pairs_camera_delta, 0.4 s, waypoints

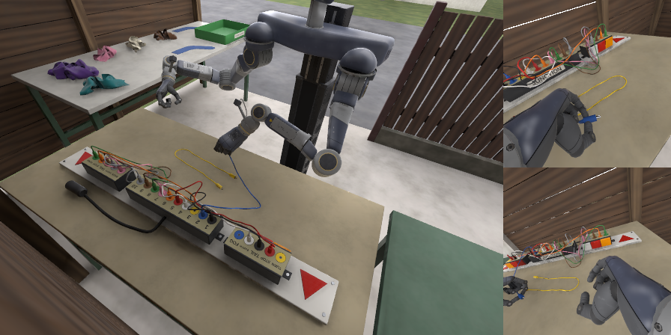R -353 -277 1061, 56 83 2, -68 48 -55, 11, tips 18 28 106, 18 65 108, 7 43 75, -10 41 66, -22 39 59. L -122 -76 995, -32 44 84, 74 -44 51, 2, tips 18 -34 106, 19 -57 107, 7 -45 63, -10 -41 57, -22 -41 51. Base. Camera 1482, 6 -72 -70

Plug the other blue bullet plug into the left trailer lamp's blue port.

R: position x=+0 y=+0 z=+0 rotation rx=+0.0 ry=+0.0 rz=+0.0 grip=+1 thumb thumb_x=+0 thumb_y=+0 thumb_z=+0 index index_x=+0 index_y=+0 index_z=+0 middle middle_x=+0 middle_y=+0 middle_z=+0 ring ring_x=+0 ring_y=+0 ring_z=+0 little little_x=+0 little_y=+0 little_z=+0 | L: position x=+17 y=+2 z=-90 rotation rx=-15.5 ry=+14.8 rz=-0.8 grip=-2 thumb thumb_x=+0 thumb_y=-4 thumb_z=-2 index index_x=+1 index_y=+5 index_z=-2 middle middle_x=+0 middle_y=+0 middle_z=+0 ring ring_x=+0 ring_y=-1 ring_z=-1 little little_x=+0 little_y=+0 little_z=+0 | base forward=+0 left=+0 turn_left=+0.0
